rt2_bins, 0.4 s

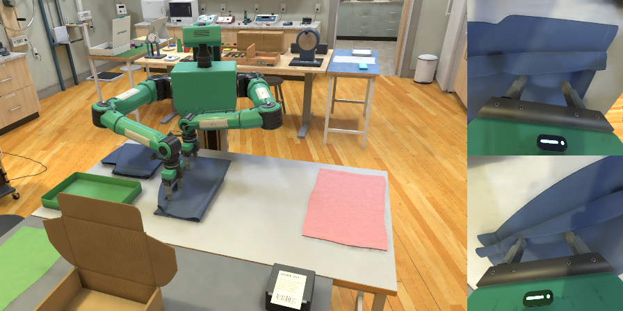R 639 -90 20, 0 -1 -100, -96 26 0, 85. L 402 -52 19, 0 0 -100, -96 28 0, 75. Base. Camera 1886 219 854, -88 -4 -47, -3 100 -3

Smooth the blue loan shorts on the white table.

0 128 128 128 128 128 128 59 128 129 127 128 128 128 81 128 128 128
